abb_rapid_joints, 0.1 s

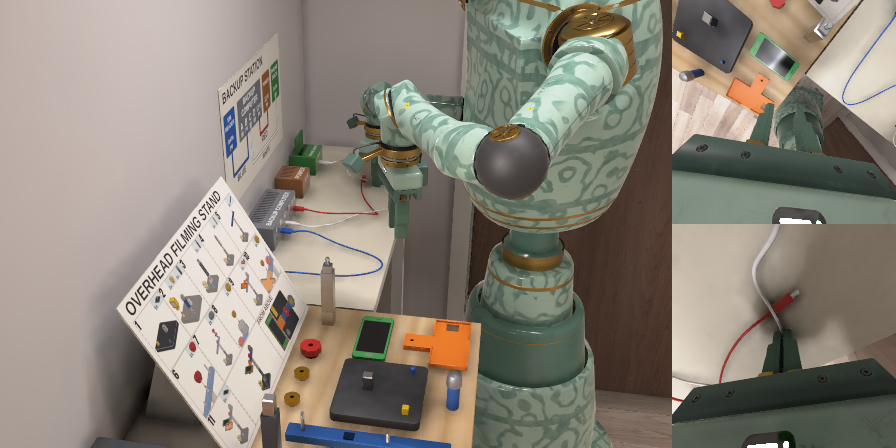R joints -19 12 24 114 60 -118 66, 230 -412 12, 1 0 -100, -67 -74 0, 2. L joints 78 49 -90 130 106 -105 115, 338 177 207, 0 0 -100, 0 -100 0, 28. Torso joints 383. Base. Camera 656 1329 846, -16 -87 -47, -98 19 -1
T_ROB_R: MoveAbsJ [-18.8,12.4,24.4,114.4,60.2,-118.1,65.8], vmax, fine, tool0;
T_ROB_R: g_MoveTo 2.2;
T_ROB_L: MoveAbsJ [77.9,49.0,-90.1,130.3,106.3,-105.5,115.1], vmax, fine, tool0;
T_ROB_L: g_MoveTo 28.4;
Set_torso [383.4];
Set_base [0.0,0.0,0.0];

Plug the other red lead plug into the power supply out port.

T_ROB_R: MoveAbsJ [-18.9,12.4,24.5,114.4,60.1,-117.8,65.5], vmax, fine, tool0;
T_ROB_R: g_MoveTo 0.4;
Set_base [-0.1,0.0,0.0];
